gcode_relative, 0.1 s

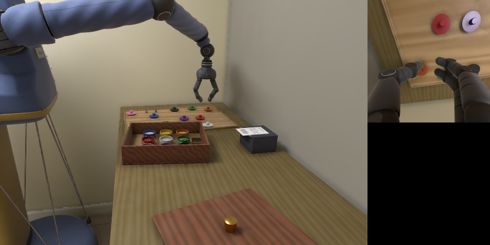R 946 82 98, -1 0 -100, -96 30 1, 29, tips 0 -27 177, 15 25 178, -15 25 178. Base. Camera 386 -1275 475, 29 90 -34, 95 -30 1

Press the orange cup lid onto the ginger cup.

G91 G1 X12.0 Y12.1 Z-3.8 A0.1 B0.3 C0.8 S29.8
